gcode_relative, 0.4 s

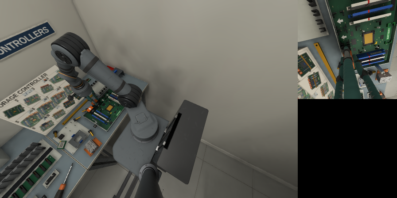R 535 -16 65, -1 0 -100, -86 -51 1, 35. Base. Camera -27 110 751, 25 -44 -86, -87 -49 0

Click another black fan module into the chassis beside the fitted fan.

G91 G1 X0.2 Y0.1 Z-14.9 A0.6 B-0.5 C0.0 S27.8
